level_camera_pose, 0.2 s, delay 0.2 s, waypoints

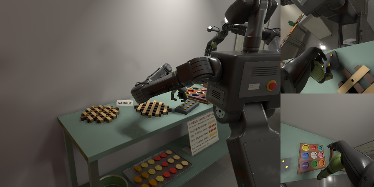R 477 156 1261, 0 100 1, -22 -1 98, 96, tips 15 -12 123, 21 106 124, 4 106 125, -13 107 122, -28 104 102. L 244 425 1091, -1 100 0, -89 -1 45, 13, tips 17 -27 106, 17 -67 107, 6 -44 74, -10 -40 66, -22 -39 59. Base. Camera 484, 0 32 95, 100 0 0
R619539565500600501478499598096t500500500i500500500m500500500r500500500l500500500 L561606523499600500411499545013t500500500i500500500m500500500r500500500l500500500 B500500500

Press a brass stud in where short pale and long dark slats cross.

R619539565500600500478500598096 L565609523499600501422499562013t501500500i499500500r500500499
